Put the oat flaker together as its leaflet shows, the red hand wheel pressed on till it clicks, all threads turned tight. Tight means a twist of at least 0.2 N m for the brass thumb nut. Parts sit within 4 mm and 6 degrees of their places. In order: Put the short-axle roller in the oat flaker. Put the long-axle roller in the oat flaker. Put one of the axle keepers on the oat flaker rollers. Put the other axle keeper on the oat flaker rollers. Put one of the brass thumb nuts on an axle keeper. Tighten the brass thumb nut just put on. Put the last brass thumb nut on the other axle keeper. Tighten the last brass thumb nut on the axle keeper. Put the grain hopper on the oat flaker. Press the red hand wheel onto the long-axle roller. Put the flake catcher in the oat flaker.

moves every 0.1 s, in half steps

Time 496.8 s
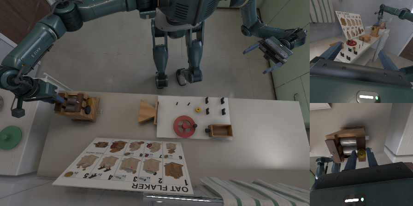C573 R392644295501600500402501479030e416604365 L602639336413508452453509588110e640679422

R500500500498380502500
R500500500498382502500
R500500500500382500500e504494502
R500500500500380500500
R500498500498380500500
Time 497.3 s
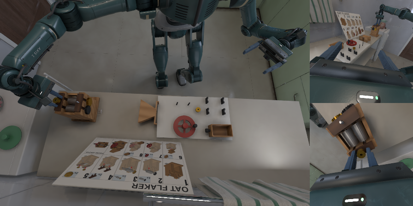C573 R392644295500600500476500403030e416603365 L602639336413508452453509588110e640679422

R500500500498382500500
R500502500500382500500
R500500500500380500500
R500500500498388500500
R500500500498430500500
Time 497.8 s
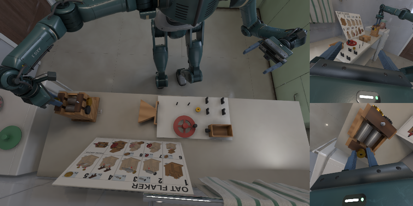C573 R392644295501600500576499435030e416604365 L602639336413508452453510588110e640679422

hold
hold
hold
R500500500502550500488
R500500500502600500500e500496498
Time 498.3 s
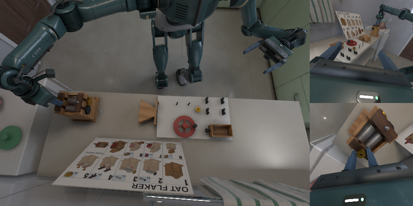C573 R392644295500600500573500432027e416604364 L602639336413508452453509588110e640679422

R500500500502618500500
R500500500500618500500
R500500500500618500500
R500500500502620500493e502494500
R500500498502620500504
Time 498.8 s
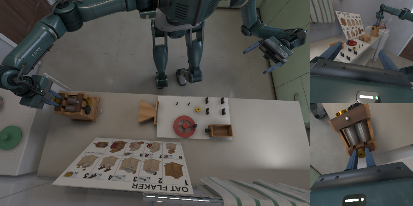C573 R392644295500600499471499404022e416604365 L602639336413508452453509588110e640679422

R500500498502620500500
R500500500502618500500
R500500500502618498500
R500500500502620498500
R500500498502620498500
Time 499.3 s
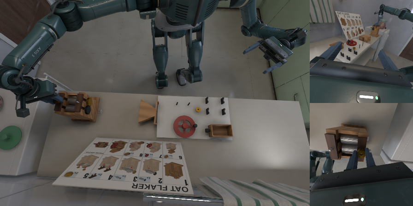C573 R392644295500600499401500484022e416604365 L602639336413507452453510587110e640679422

R500500498502620498500
R500500498502620500500e502494498
R500500498502620500500
R500500498502618500500
R500500500502618500500
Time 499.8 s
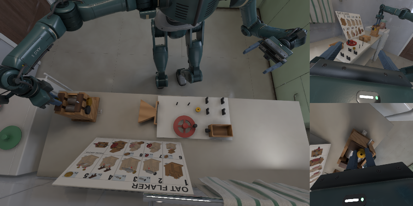C573 R392644295500600500443500582022e416603365 L602639336413508452453510588110e640679422

R500500500502620500500
R500500500502620500500
R500500498502620500500
R500500498502618500500e502496496
R500500498502620500500
